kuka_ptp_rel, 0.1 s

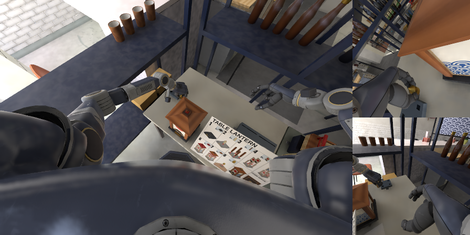R joints 95 79 -99 99 113 -50 -10, 423 -319 333, -8 49 -87, 98 18 0, 58, tips 15 10 125, 24 83 125, 7 83 125, -10 40 66, -21 39 60. L joints 28 51 -89 62 78 -40 -56, 541 37 117, 18 4 -98, -22 98 0, 13, tips 16 -34 124, 24 -63 125, 6 -62 125, -10 -40 59, -21 -40 53. Torso joints 750. Base. Head 8 67. Camera 91 7 807, 38 5 -92, 14 -99 0

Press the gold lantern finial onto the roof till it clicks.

L: PTP_REL {A1 1.50, A2 2.22, A3 0.43, A4 3.52, A5 0.18, A6 -2.76, A7 2.26}
L: GRIP(0.2)
